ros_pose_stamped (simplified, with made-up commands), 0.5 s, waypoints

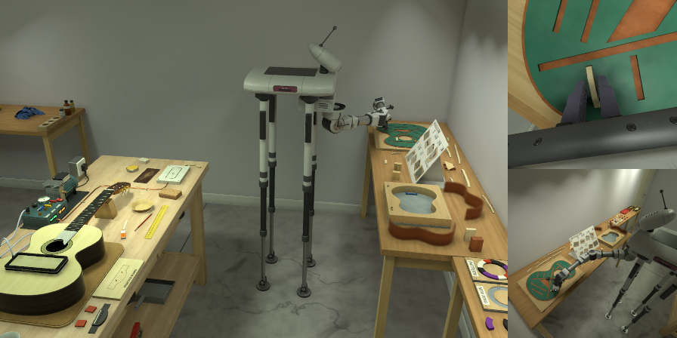R 590 665 40, 28 30 -91, 73 -68 0, 18. Base. Camera 349 -2731 1256, -19 88 -43, 98 21 -1
pose: {position: {x: 0.5899, y: 0.6646, z: 0.0399}, orientation: {x: -0.896, y: -0.390, z: -0.193, w: 0.084}}
gripper: {position: 0.0177}
base: {forward: 0.0000, left: 0.0000, turn_left: 0.000}

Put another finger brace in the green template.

pose: {position: {x: 0.5907, y: 0.6607, z: 0.0579}, orientation: {x: -0.897, y: -0.390, z: -0.189, w: 0.085}}
gripper: {position: 0.0239}
base: {forward: -0.0004, left: 0.0000, turn_left: 0.000}
